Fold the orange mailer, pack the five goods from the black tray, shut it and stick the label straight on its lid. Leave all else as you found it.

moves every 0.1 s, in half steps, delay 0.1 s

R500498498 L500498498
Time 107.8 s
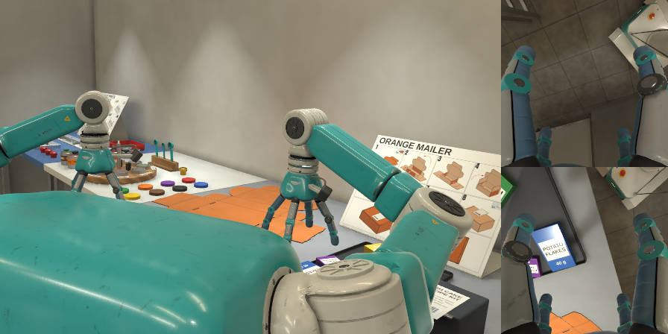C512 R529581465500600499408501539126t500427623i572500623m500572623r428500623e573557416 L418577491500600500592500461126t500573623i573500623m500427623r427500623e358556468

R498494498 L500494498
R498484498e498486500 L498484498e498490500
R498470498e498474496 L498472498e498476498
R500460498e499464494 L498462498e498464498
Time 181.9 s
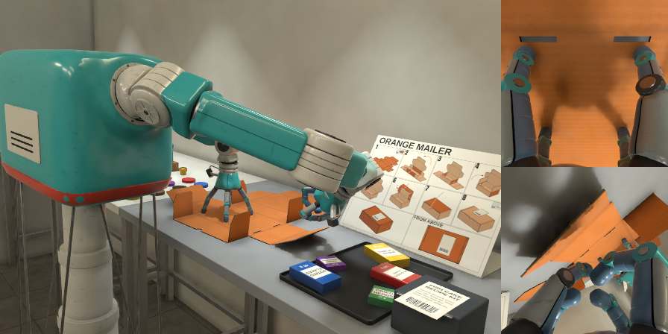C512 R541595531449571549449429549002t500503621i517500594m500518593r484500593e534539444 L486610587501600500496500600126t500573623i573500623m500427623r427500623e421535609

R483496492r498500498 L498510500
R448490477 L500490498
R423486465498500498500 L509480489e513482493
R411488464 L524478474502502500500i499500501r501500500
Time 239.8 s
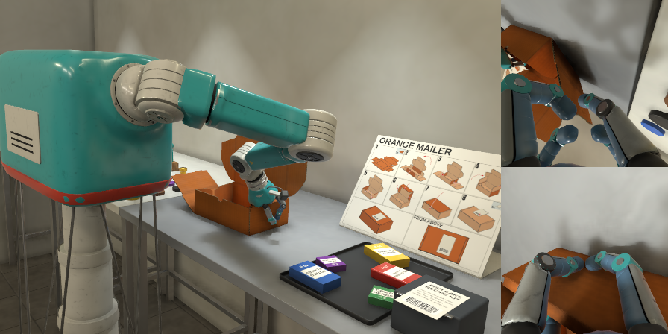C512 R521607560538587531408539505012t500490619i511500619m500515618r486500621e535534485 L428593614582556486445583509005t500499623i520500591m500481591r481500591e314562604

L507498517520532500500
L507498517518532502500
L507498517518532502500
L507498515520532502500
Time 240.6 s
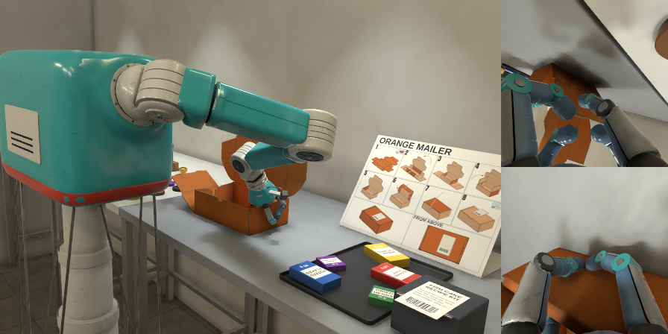C512 R521607560538587531408539505012t500490619i511500619m500515618r486500621e535534485 L430593620570564468459573556005t500499623i520500591m500481591r481500591e323556617

L507498515518532502500
L509498515520532502500
L509498515520530502500
L507498515520530502500
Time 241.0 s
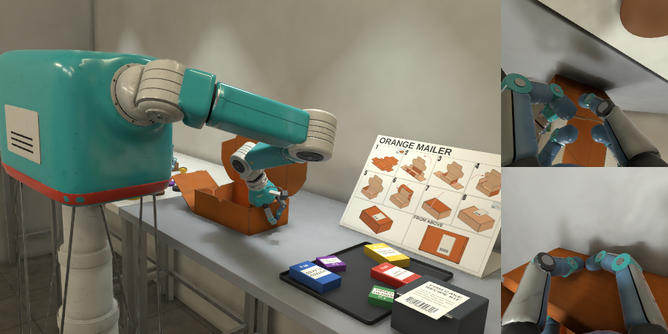C512 R521607560538587531408539505012t500490619i511500619m500515618r486500621e535534485 L432593623561569462474563573005t500499623i520500591m500481591r481500591e330554621

L507498517518532502500
L507498517518532502500
L507498515518530502500
L509498515520530502500
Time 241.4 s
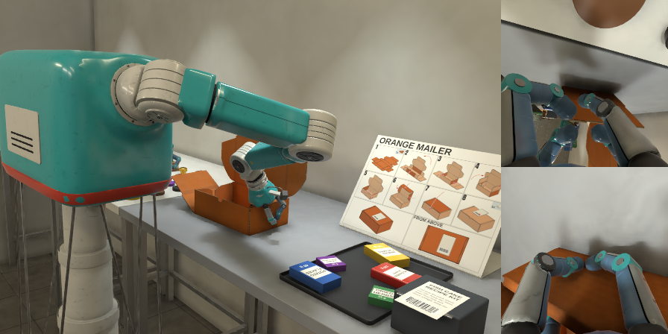C512 R521607560538587531408539505012t500490619i511500619m500515618r486500621e535534485 L433593626551576459492552585005t500499623i520500591m500481591r481500591e336553625

L509498513518530502500
L505498508510518501500
L502498504504506500500
hold
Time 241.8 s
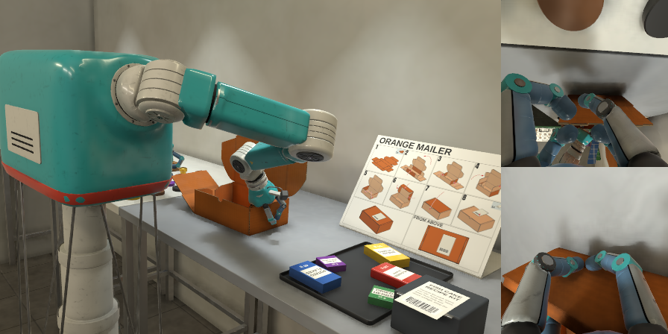C512 R521607560538587531408539505012t500490619i511500619m500515618r486500621e535534485 L434593629543580459507543590005t500499623i520500591m500481591r481500591e342551628

hold
Lt500501500m500500501
Lt500511504i503500509m500497510r497500509
Lt500535508i517500526m500483526r483500526
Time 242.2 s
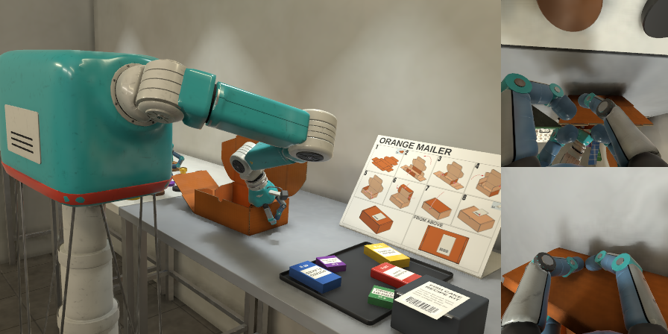C512 R521607560538587531408539505012t500490619i511500619m500515618r486500621e535534485 L434593629543580459507542590006t500500623i520500591m500481591r481500592e342551628

Lt500557504i539500532m500461532r461500532
Lt500560496i547500522m500452522r453500522
Lt500542492i535500508m500465508r465500508
Li520500499m500480499r480500499
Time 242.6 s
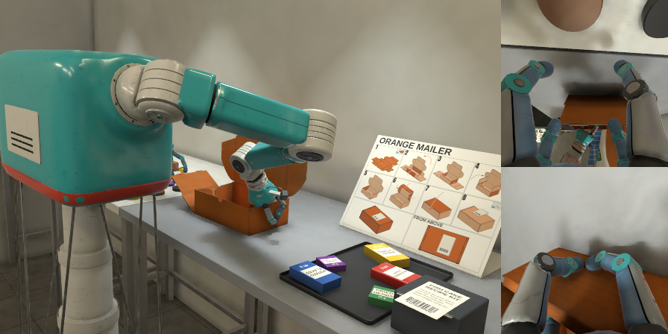C512 R521607560538587531408539505012t500490619i511500619m500515618r486500621e535534485 L434593629543580459507543590107t500560628i560500625m500440625r440500625e342551628

hold
hold
L506502505t500495501i496500500m500504500r503500500
L513506507502500500500t500485500i488500500m500512500r511500500
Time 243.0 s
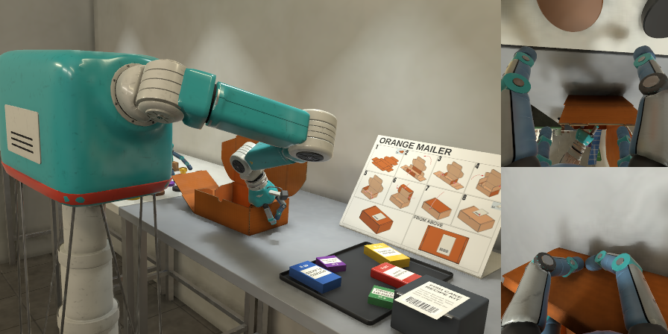C512 R521607560538587531408539505012t500490619i511500619m500515618r486500621e535534485 L434593629543580459507543590126t500573623i572500623m500428623r428500623e342551628

L517506510502502502500i488500500r511500500
L517504508502502502500t500490499i490500499m500510499r510500499
L515506507t500501501i495500501m500504501r504500501
L514508505502500500500t500488502i477500501m500524501r523500501
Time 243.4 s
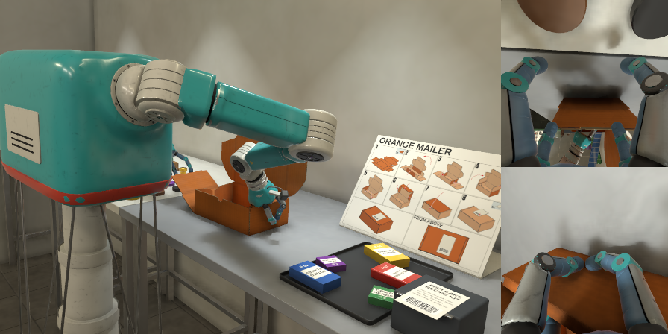C512 R521607560538587531408539505012t500490619i511500619m500515618r486500621e535534485 L437595630542581460507542591103t500558623i558500623m500441623r441500623e346552629

L514508505t500502500i499500500m500502500r502500500
L514508503502500502500t500501499
L512508501t500504498r491500498
L514508499500500500500
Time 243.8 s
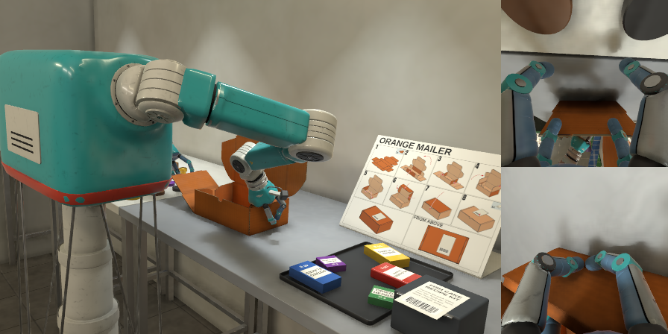C512 R521607560538587531408539505012t500490619i511500619m500515618r486500621e535534485 L439597631541582461507541591098t500558624i553500624m500447624r446500624e349552629

L521510494498500496500
L525512486496500496500
L528512480495500494500
L532508475493500491500
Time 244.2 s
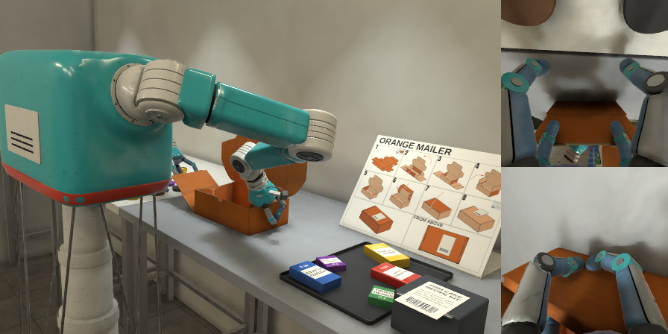C512 R521607560538587531408539505012t500490619i511500619m500515618r486500621e535534485 L444599629543580459508542590100t500557623i556500623m500444624r443500623e352555628

L533492471491500491500
L533476471489500489500
L533470469487500487500
L535474467485500487500
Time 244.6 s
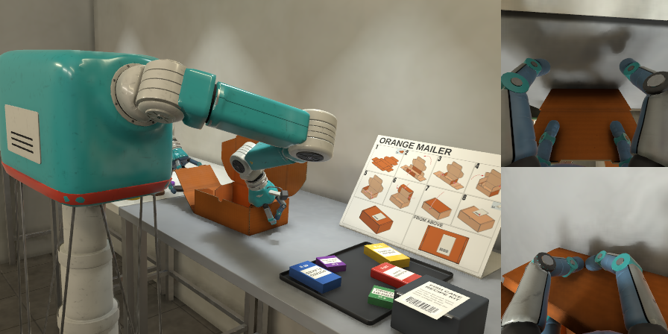C512 R521607560538587531408539505012t500490619i511500619m500515618r486500621e535534485 L451597623549573453511548587100t500557623i556500623m500444624r443500623e356558626

L537478465487500487500
L537482465489500489500
L537484463491500491500
L539486463495500494500m500499499
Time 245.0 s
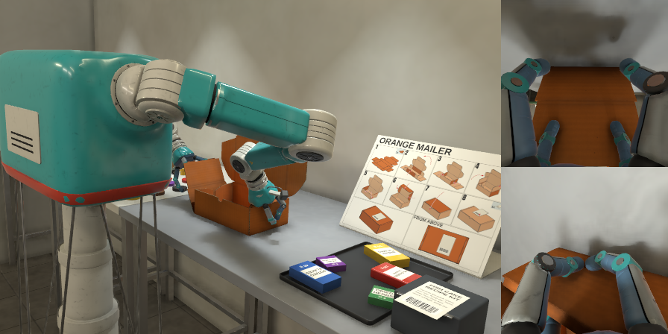C512 R521607560538587531408539505012t500490619i511500619m500515618r486500621e535534485 L459593615555564447516554582100t500557623i556500623m500444623r443500623e360561624

L541490463495500494500
L539496463495500494500
L539502463494500495500m500499500
L539508463494500495500
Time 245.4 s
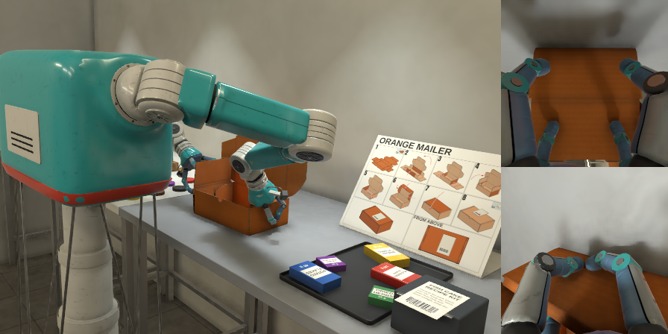C512 R521607560538587531408539505012t500490619i511500619m500515618r486500621e535534485 L468591606558559444519557580100t500557623i556500623m500443623r443500623e367565621

L537512465495500494500
L533514469495500494500
L520510480496500496500
L507506491r500500501
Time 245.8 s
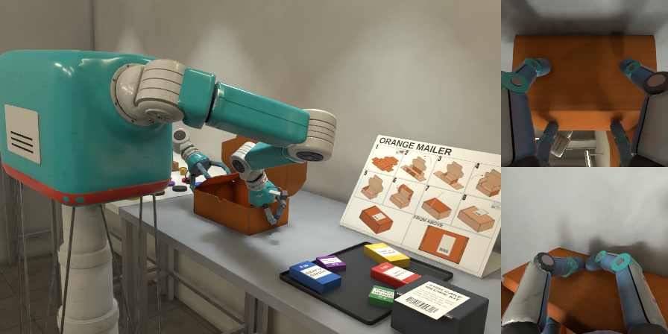C512 R521607560538587531408539505012t500490619i511500619m500515618r486500621e535534485 L475593601561554442521559577101t500557623i556500623m500443623r442500623e371568618

Lm500501500
Lr501500501
L502502498502500502500t500496500i496500500m500505500r505500500
L504506498509502511500t500488500i489500500m500513501r512500500
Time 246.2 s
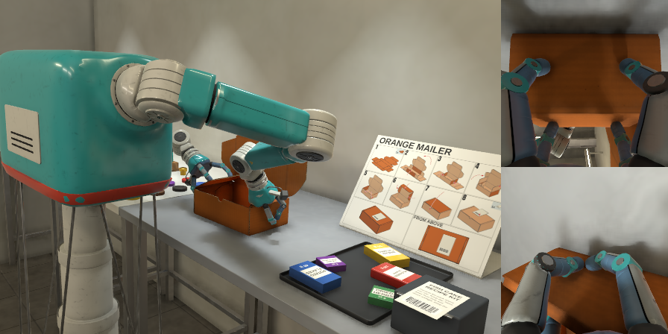C512 R521607560538587531408539505012t500490619i511500619m500515618r486500621e535534485 L475594600562553442522560577101t500557623i556500623m500443623r442500623e372569617

L506508497518502520500i488500500m500514501e522470522
L506508499522500522500t500492500i489500500m500513501r512500500
L504508500520498522500t500496500i488500500m500512500r512500500
L504508498518500520500t500497500i488500500m500499500r499500500
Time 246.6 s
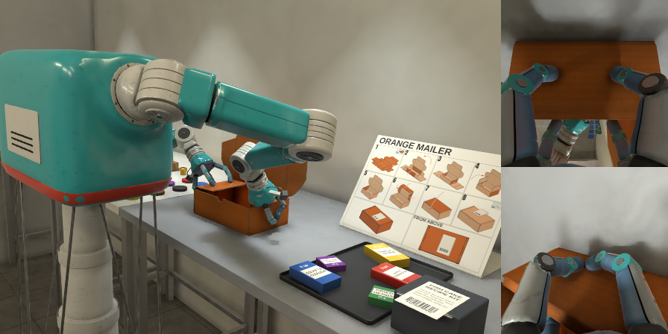C512 R521607560538587531408539505012t500490619i511500619m500515618r486500621e535534485 L476595600554567449515552584081t500545623i545500623m500451624r451500623e375564620

L504508498517500517500t500496500i488500500
L504508498515500515500t500491500i500500499
L504508498515500515500t500488500
L504508498515500513500t500488500
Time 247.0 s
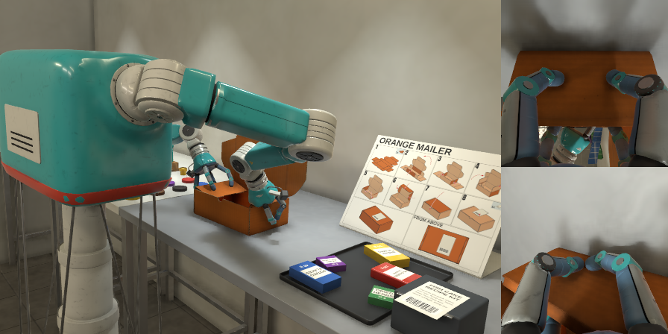C512 R521607560538587531408539505012t500490619i511500619m500515618r486500621e535534485 L476597599545578457509544589076t500538623i539500623m500449623r449500623e380560623

L502508500513500513500t500496499i489500499m500511500r512500500
L500506498511500513500t500500499i488500499m500513500
L500506498511500513500t500498499i486500498m500515499r515499499
L502506500511500511500t500495499i490500498m500510499r510499499
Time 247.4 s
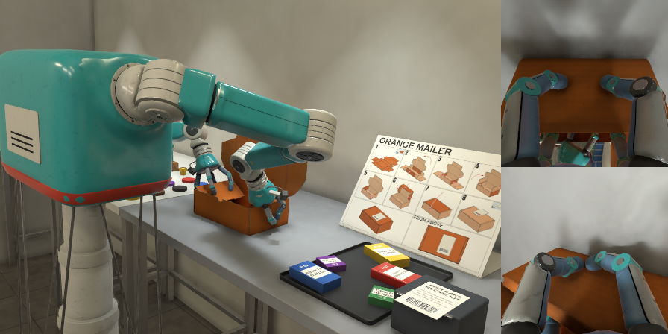C512 R521607560538587531408539505012t500490619i511500619m500515618r486500621e535534485 L476599599537586465505536593064t500533623i533500622m500456623r456500623e384557623

L502506502511500511500
L502506502516500505500i493500499
L504504502520500500500
L504504504522498496500t500499500i495500499m500504500r504500500
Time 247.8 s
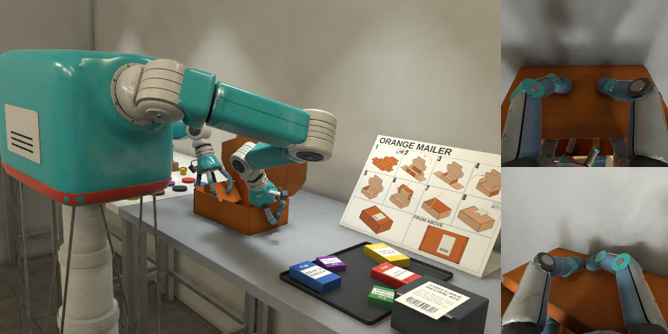C512 R521607560538587531408539505012t500490619i511500619m500515618r486500621e535534485 L476600600532591474503526596054t500528622i528500622m500461623r462500622e388554623

L504504504525498494500t500493499i489500498m500510499r509500499
L503506506527498494500t500492498i488500497m500511498r510500498
L505506506526498496500t500492498i488500497m500513497r510500498
L506506505524496496500t500492498i487500496m500514497r510500498
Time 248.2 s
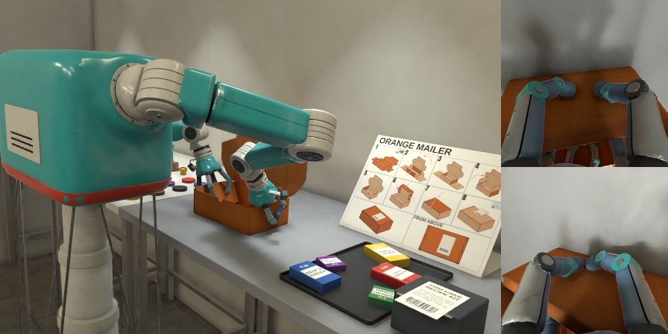C512 R521607560538587531408539505012t500490619i511500619m500515618r486500621e535534485 L476601601535593492503508600042t500522621i521500621m500466622r470500621e388554624

L506508505526496496500t500493499i487500496m500513497r510500498
L504512502530494501500t500494498i487500495m500513496r509500497
L504514500532490503500t500495498i487500494m500513496r509500497
L506514501534490501500t500496498i487500494m500513496r509500497
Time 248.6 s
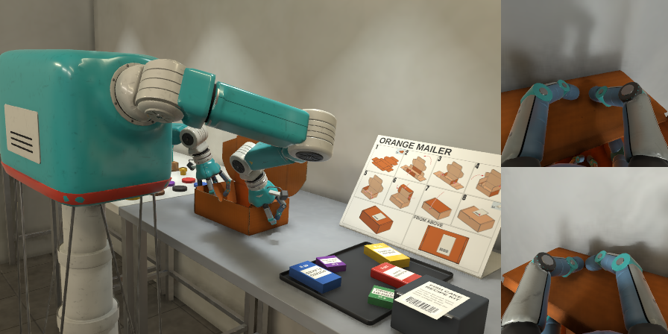C512 R521607560538587531408539505012t500490619i511500619m500515618r486500621e535534486 L477603602535593513499487599030t500516619i517500620m500472621r476500620e391553623

L508516505532490499500t500500501i493500497m500506499r502500499
L510520505524492498500t500503502i497500500m500500501r497500502
L510522505516494497500t500505502i501500501m500495502r493500502
L506516503508498499500t500505502i503500502m500493502r491500503
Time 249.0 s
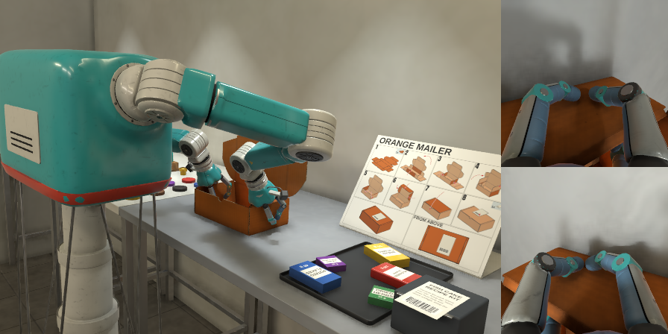C512 R521607560538587531408539505012t500490619i511500619m500515618r486500621e535534486 L478605603535587534492467594030t500517620i516500620m500474621r477500620e396554619

Lt500504501i503500501
Lt500508502i513500503m500501502r499500502
L502510500i514500503m500504502
Li509500502
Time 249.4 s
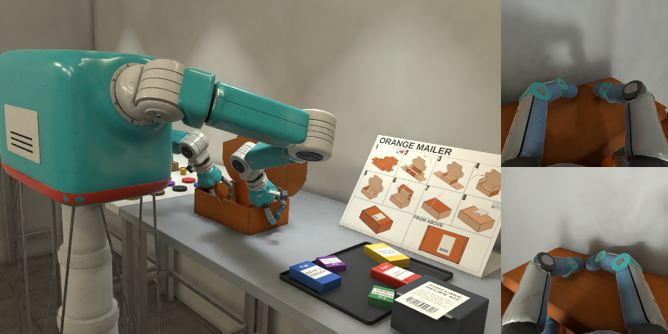C512 R521607560538587531408539505012t500490619i511500619m500515618r486500621e535534486 L478605603535587534492466594041t500524622i523500622m500469623r470500623e397555619

L502510502504496500500t500496500i496500500m500498500r506500500
L502510502506496503500t500492500i490500500m500500499r510500500
L500510502506496503500t500492497i487500495m500516494r512500495
L500510502506496503500t500484491i474500485m500533484r526500485
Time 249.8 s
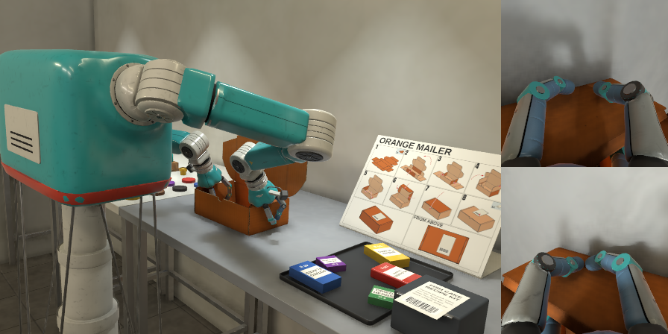C512 R521607560538587531408539505012t500490619i511500619m500515618r486500621e535534486 L478605604534587535492465593038t500521623i522500623m500470623r476500624e397554619

L500510502506494503500t500476483i465500472m500542471r537500471
L500510504506494503500t500478484i469500474m500536472r534500472
L500508504508496503500t500483488i471500476m500528478r528500478
L498510504508494503500
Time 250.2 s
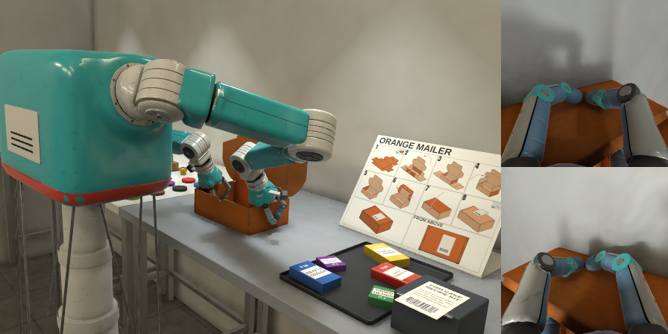C512 R521607560538587531408539505012t500490619i511500619m500515618r486500621e535534486 L478606604532587537492464593011t500512617i513500618m500487617r487500617e398554618

L497510506508494503500t500483487m500528477
L497514506508492503500i471500475
L497516506
L497518506508492503500
